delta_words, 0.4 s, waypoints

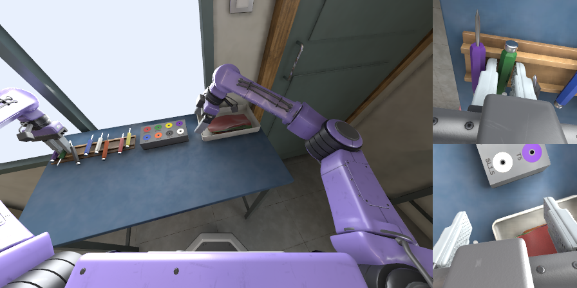R -73 407 439, -50 87 3, -10 -9 99, 93. L -632 490 351, 4 98 -19, 97 1 22, 21. Base. Head 0 52. Camera 516, 0 79 62, 100 0 0

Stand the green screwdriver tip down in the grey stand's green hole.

L up 3 close 21 B500500500 E499501
